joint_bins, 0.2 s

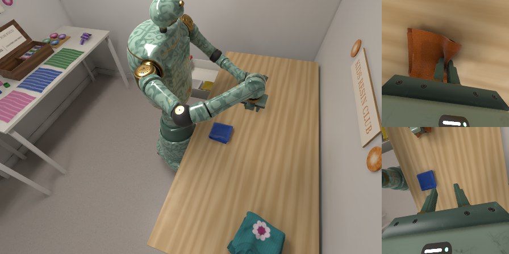R joints 94 40 -74 79 -115 111 100, 549 -196 1155, 3 34 -94, 100 -8 1, 40. L joints 37 22 -47 86 64 -115 75, 482 187 822, 14 14 -98, -6 -99 -15, 9. Torso joints 389. Base. Camera 562 -883 1894, -27 54 -80, 94 34 -8

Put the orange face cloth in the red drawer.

128 128 128 128 128 128 128 94 128 128 128 127 128 128 128 10 128 128 128 128
